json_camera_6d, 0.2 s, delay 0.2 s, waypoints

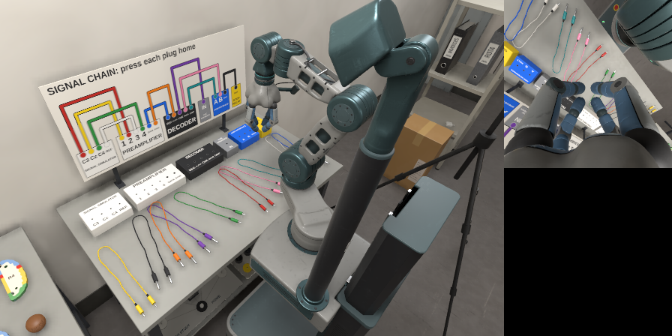R 27 -145 1047, -6 72 69, -69 47 -54, 22, tips 0 -20 158, 20 0 157, 0 21 157, -21 0 157. Base. Camera 965, 6 -72 -70
{"arm": {"position": [0.027, -0.145, 1.047], "rotation": [0.718, 0.512, -0.471, -0.693, 0.473, -0.544], "gripper": 0.022, "thumb": [0.000, -0.020, 0.158], "index": [0.020, 0.000, 0.157], "middle": [0.000, 0.021, 0.157], "ring": [-0.021, 0.000, 0.157]}, "base": [0.000, 0.000, 0.000]}

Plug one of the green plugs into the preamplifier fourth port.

{"arm": {"position": [0.008, -0.087, 1.060], "rotation": [0.841, 0.351, -0.412, -0.541, 0.560, -0.627], "gripper": 0.022, "thumb": [0.000, -0.020, 0.158], "index": [0.020, 0.000, 0.157], "middle": [0.000, 0.021, 0.157], "ring": [-0.021, 0.000, 0.158]}, "base": [0.000, 0.000, -0.001]}
